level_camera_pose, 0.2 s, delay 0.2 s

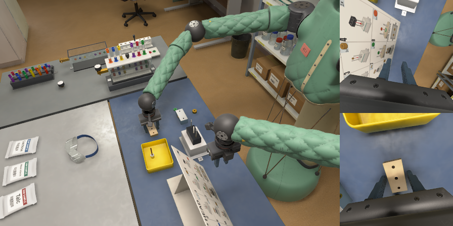R -167 1048 871, 0 100 0, -94 0 -35, 57. L 143 824 506, 0 100 0, 94 0 33, 29. Camera 1863, -5 73 68, 100 6 0
R458762468500600500406500465057 L536706376500600500594500533029

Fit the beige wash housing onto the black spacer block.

R458762468500600500406500465032
